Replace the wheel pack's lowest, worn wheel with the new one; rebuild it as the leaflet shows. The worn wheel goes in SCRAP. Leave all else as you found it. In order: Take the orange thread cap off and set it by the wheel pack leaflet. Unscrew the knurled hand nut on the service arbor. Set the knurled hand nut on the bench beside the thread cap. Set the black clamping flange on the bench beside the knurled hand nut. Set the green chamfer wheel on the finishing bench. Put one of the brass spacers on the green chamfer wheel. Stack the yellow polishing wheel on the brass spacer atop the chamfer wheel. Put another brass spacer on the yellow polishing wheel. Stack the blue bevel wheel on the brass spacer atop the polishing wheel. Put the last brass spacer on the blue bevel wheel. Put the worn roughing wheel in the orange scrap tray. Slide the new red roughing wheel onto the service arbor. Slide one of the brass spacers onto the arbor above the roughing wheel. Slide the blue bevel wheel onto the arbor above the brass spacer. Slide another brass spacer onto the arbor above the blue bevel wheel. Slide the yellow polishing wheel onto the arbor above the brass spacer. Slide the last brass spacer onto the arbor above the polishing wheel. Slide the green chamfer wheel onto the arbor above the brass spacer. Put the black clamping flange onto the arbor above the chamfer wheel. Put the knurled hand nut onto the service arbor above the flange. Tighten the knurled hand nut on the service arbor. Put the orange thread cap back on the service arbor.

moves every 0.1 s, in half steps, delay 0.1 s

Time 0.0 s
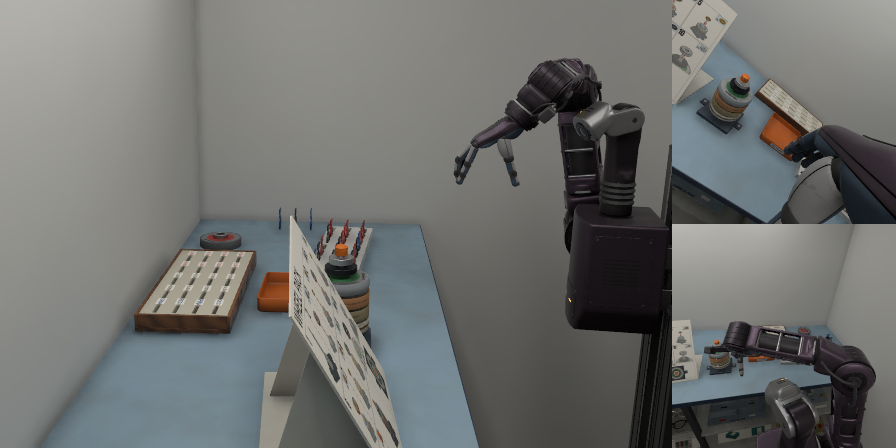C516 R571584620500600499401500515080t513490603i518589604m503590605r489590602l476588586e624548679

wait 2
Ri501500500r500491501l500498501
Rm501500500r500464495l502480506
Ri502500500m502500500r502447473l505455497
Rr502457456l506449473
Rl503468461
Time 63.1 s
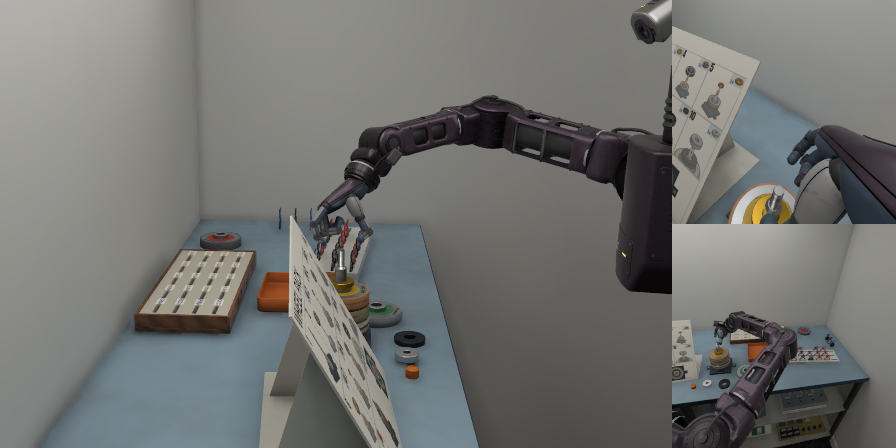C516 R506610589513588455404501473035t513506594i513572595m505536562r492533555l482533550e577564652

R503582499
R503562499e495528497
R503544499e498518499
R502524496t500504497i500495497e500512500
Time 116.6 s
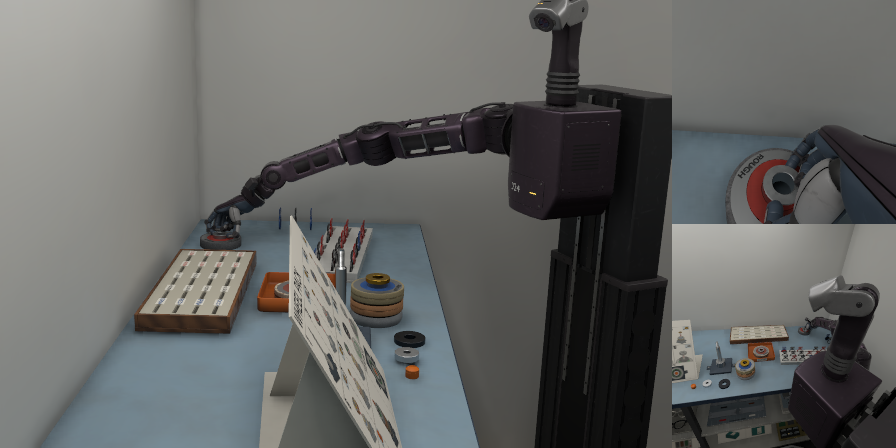C516 R434648739478588458412501547022t514515590i514561591m505537562r492534555l482533550e529589743

Rt500509498i501491497m500500497r500500497l501500498
Rt500513497i502488495
Rm500500497
Rt501514497i503486495m500500497r500500498l500500498
Rr500500498
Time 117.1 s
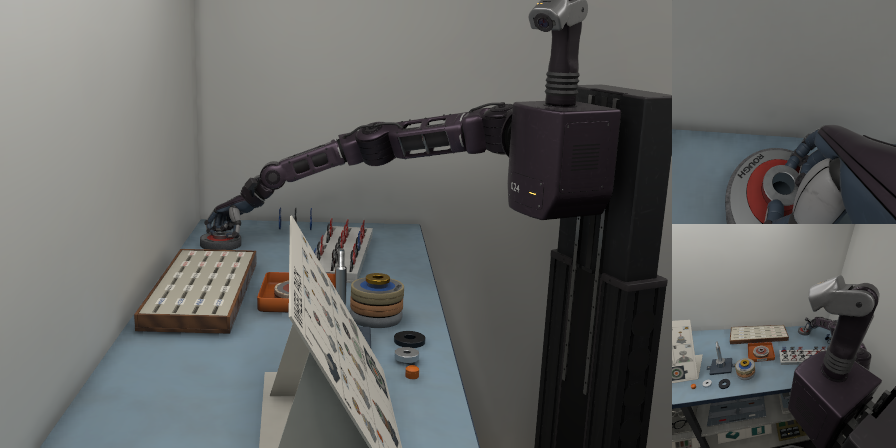C516 R434648739478588458412501547020t514516590i514560591m505537558r492534553l482533548e529589743

Rm500500497r500500498l500500498
hold
R504492497m500500498r500500498l501501498
R502478496m500500498
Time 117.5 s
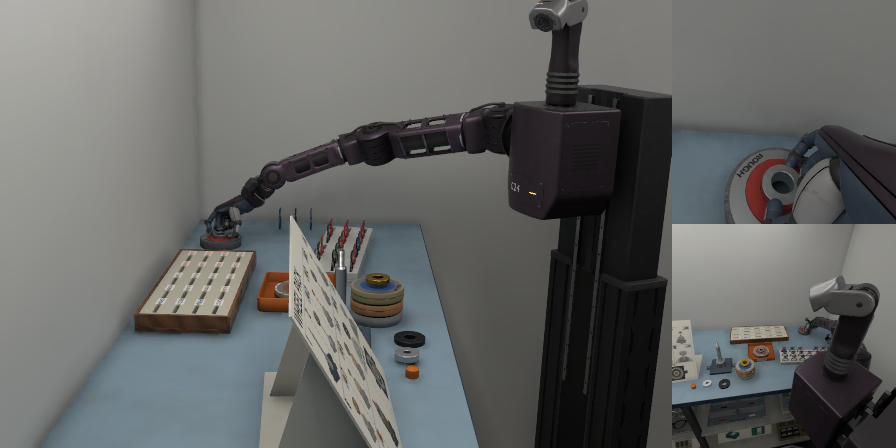C516 R435648739479588458412501547019t514517591i515560592m505537555r492534550l482533545e529589743

R502450496t500511497i501487495r500501498l500501498
R504414497t501513496i501486494m500501498r500501498
R507386499t501514495i501486493e512426536
R506372501r500501499l500501499e513424533
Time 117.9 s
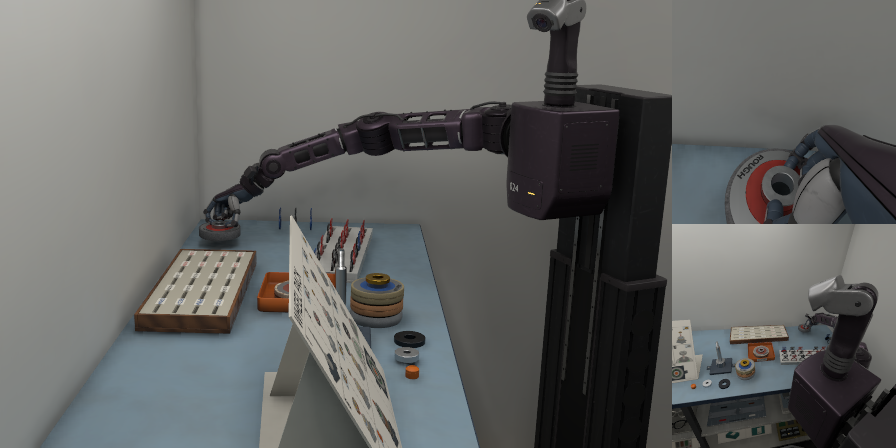C516 R434635739479588458412501547019t514517591i514560592m505538553r492535548l482534543e530579749

R505370498e512432521
R505372498e510444516
R510374489500496500500e512444512
R517378477500492500500
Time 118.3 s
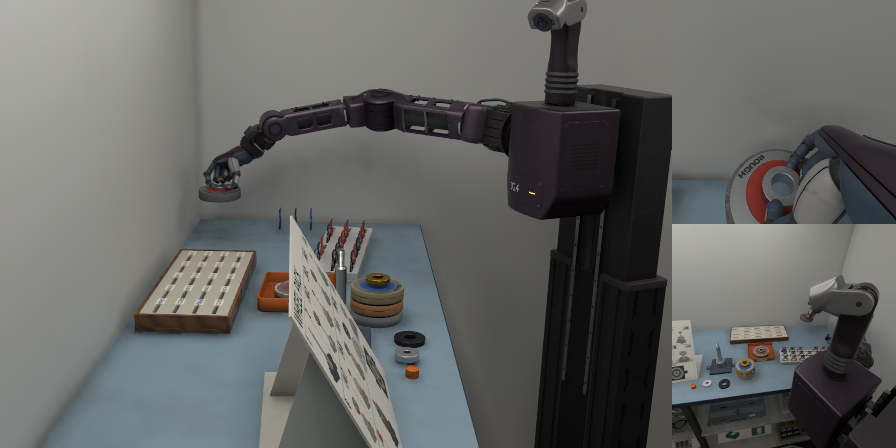C516 R435612739479588458412501547019t514517591i514560592m505538552r492536547l482535543e533567752

R529396452500484500500
R542418425500474500500
R553450406500468500500
R560476395500464500500
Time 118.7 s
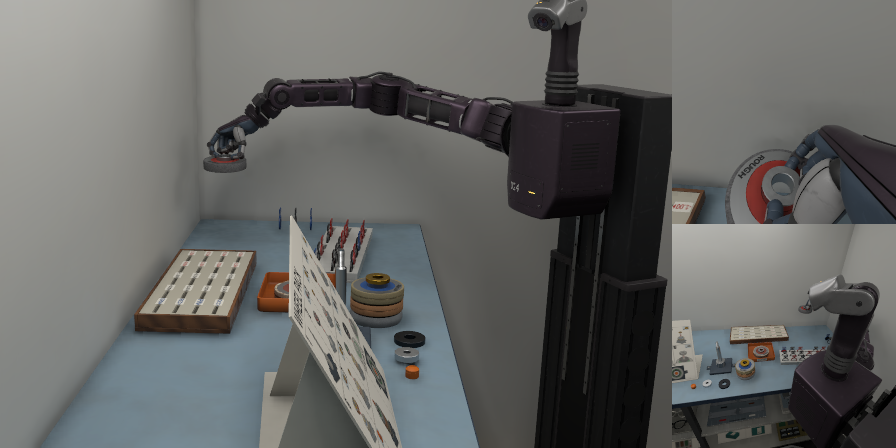C516 R443596724486588455405501531019t514517591i514560592m505538552r492536547l482535543e536560756

R562490392500462500500
R561496389500460500500e505494504
R561496387500460500500e501492498
R562496386498460499500e495494491
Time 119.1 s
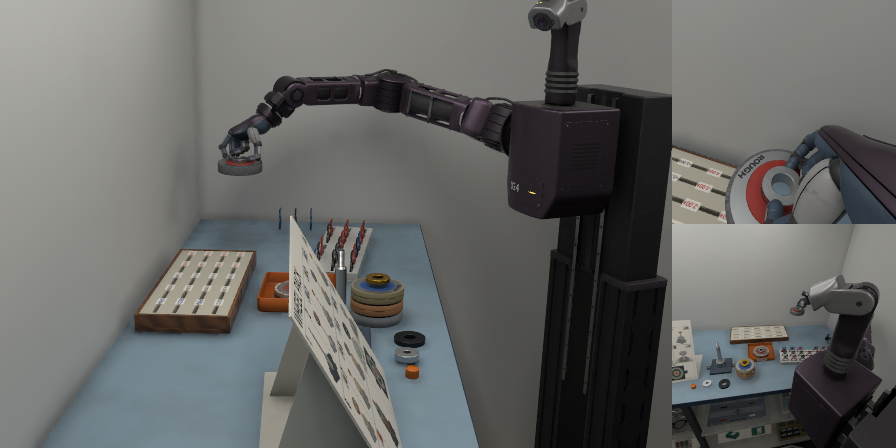C516 R452596707496589454400501510019t514517591i514560592m505538552r492536547l482535543e537559757

R564496386498460499500e491496487
R563496388498460499500e487496481
R561496387500460500500e483494475
R561496387500460500500e479496468
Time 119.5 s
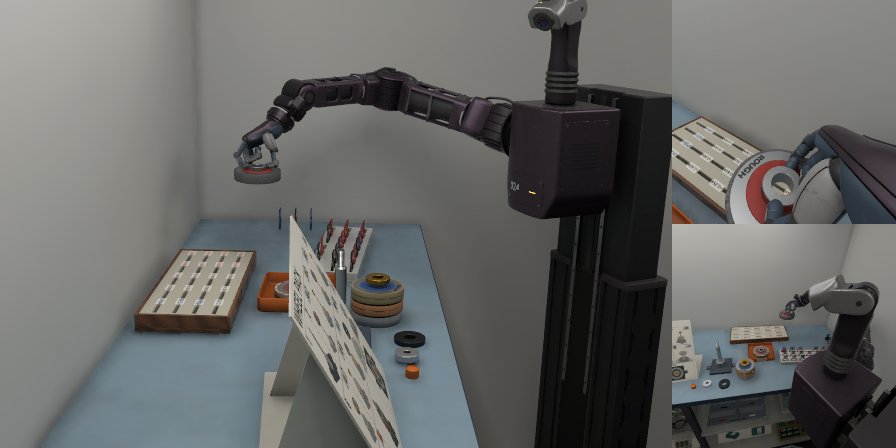C516 R464595686508588454401501484019t514517591i514560592m505538552r492536547l482535543e535558754

R561496387500462500500e478496463
R562498390500462500500e477496459
R562496390498462499500e475496453
R562496390498462499500e475496449
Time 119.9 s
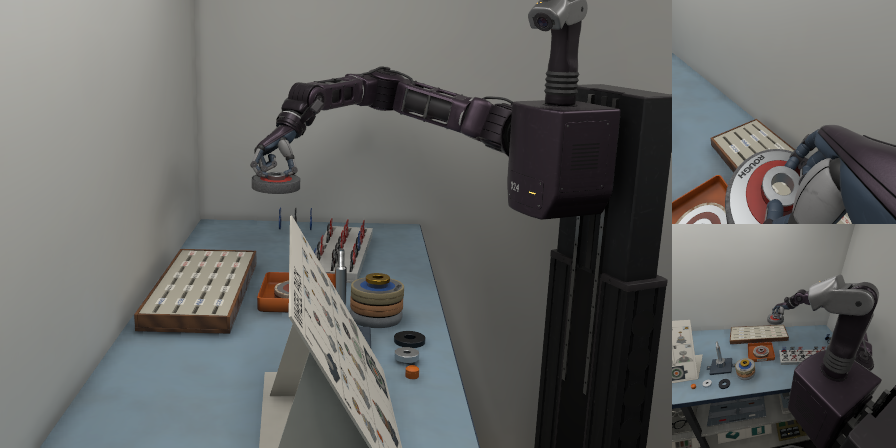C516 R476596665520588458409501459019t514517591i514560592m505538552r492536547l482535543e531557745

R561496389500462500500e473496439
R561496387500462500500e474498433
R560496391500462500500e477502432
R556496398499464502500e478502428
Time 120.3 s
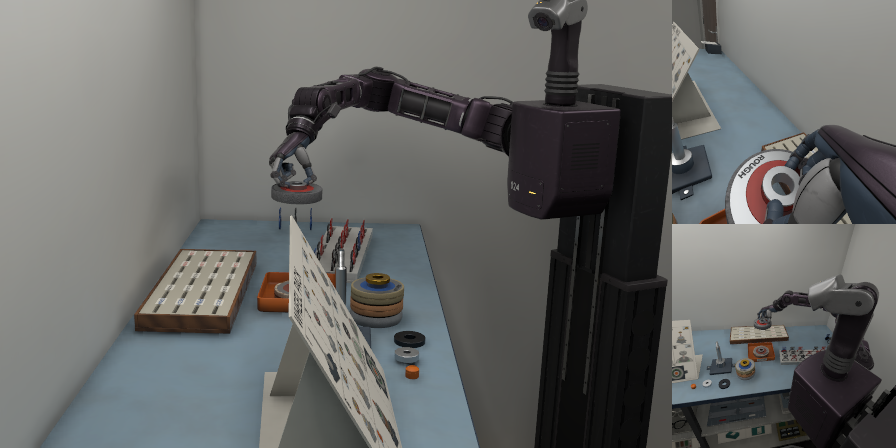C516 R487595644530588464422501438019t514517591i514560592m505538552r492536547l482535543e525556733

R549496415499470502500
R538496438498480499500
R523496464498488499500
hold
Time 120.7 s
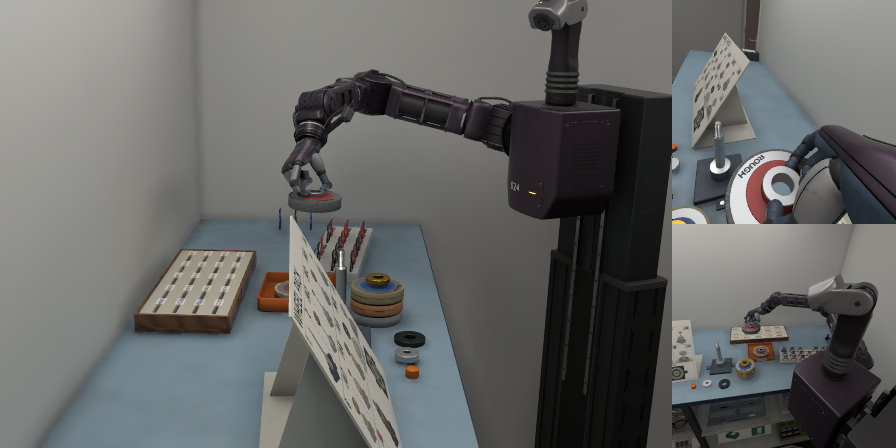C516 R494596631535588469432501426019t514517591i514560592m505538552r492536547l482535543e523557723

hold
R503496499
hold
hold
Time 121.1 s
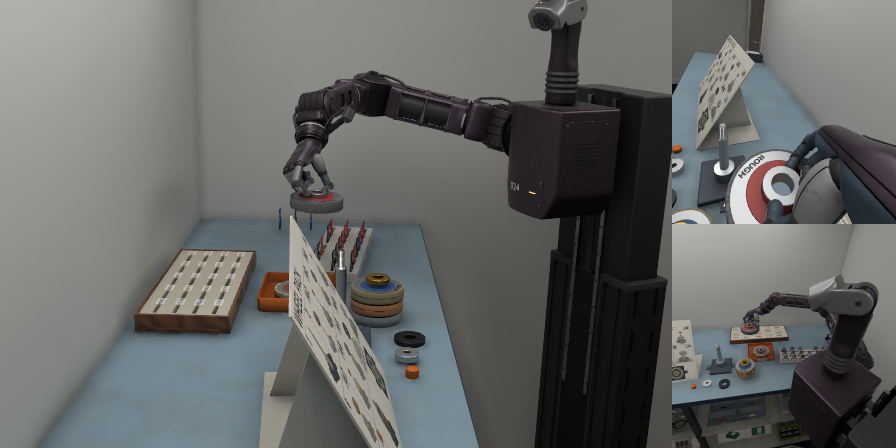C516 R495595630535588469433500426019t514517591i514560592m505538552r492536547l482535543e523558722

B500504497
B500512493
B500521487
R507496494502500501500 B499530481
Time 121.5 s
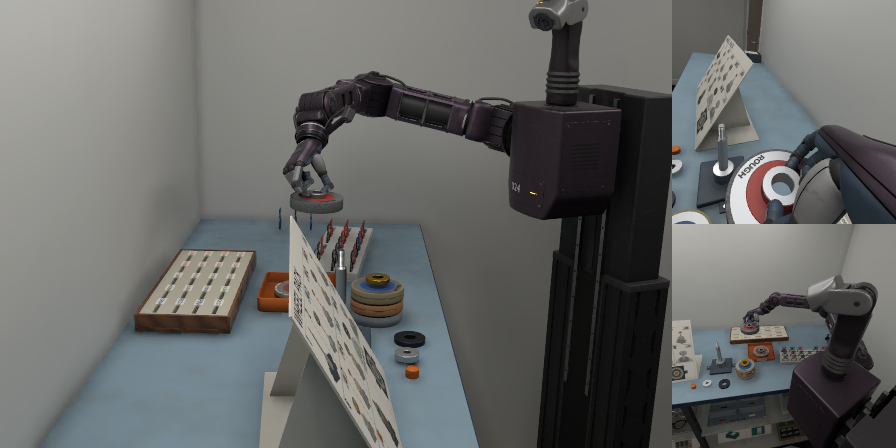C516 R495595629535588468431500427019t514517591i514560592m505538552r492536547l482535543e525557720

B499539476
R505496498 B499546471
B500553467
B500559463
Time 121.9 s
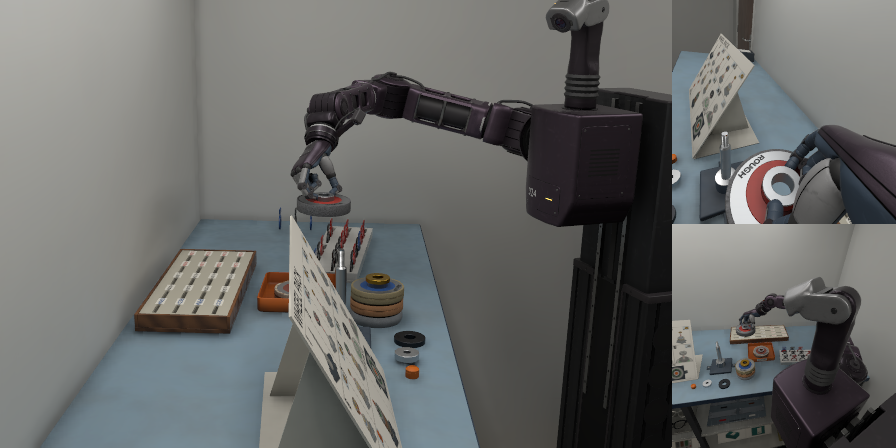C516 R499595623532588465426501433019t514517591i514560592m505538552r492536547l482535543e536557711

B500564460
B501568457
B501572455
B501573454
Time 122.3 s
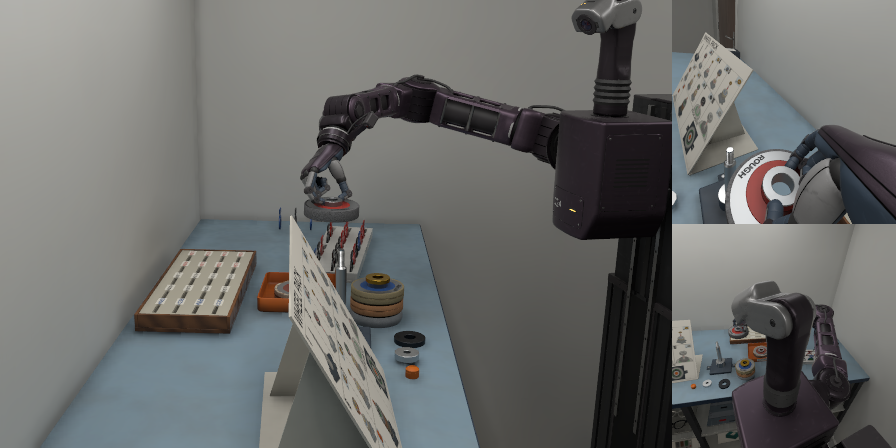C516 R502595613527588462418501443019t514517591i514560592m505538552r492536547l482535543e550557696

B500573454
B501574454
B500571456
B500569457
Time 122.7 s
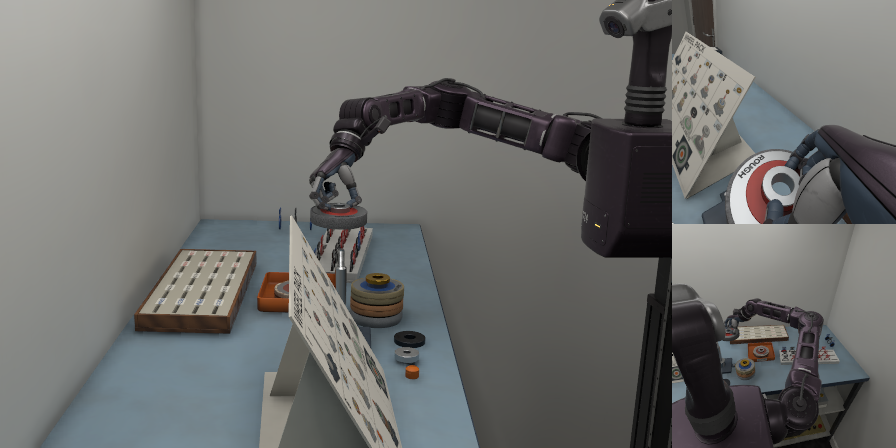C516 R505595602522588459411501454019t514517591i514560592m505538552r492536547l482535543e563557678

B500566458
B501562461
B500556465
B500548470
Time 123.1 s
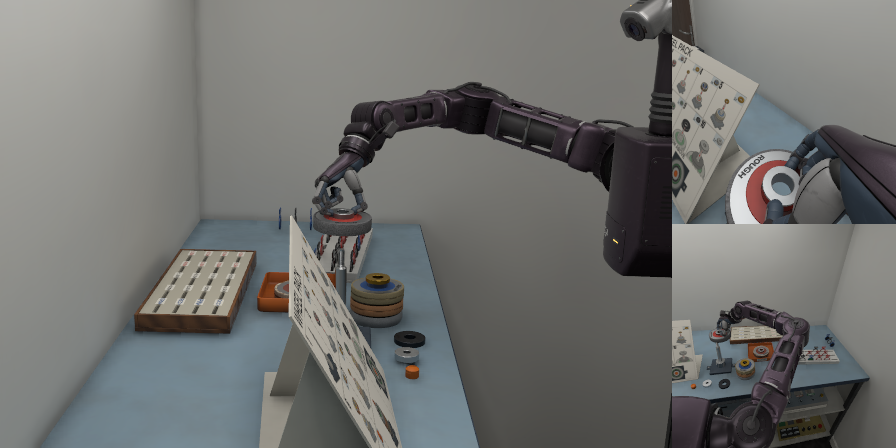C516 R506595592517588456407501464019t514517591i514560592m505538552r492536547l482535543e573558662

B500541474
B500533479
B499525484
B499516490
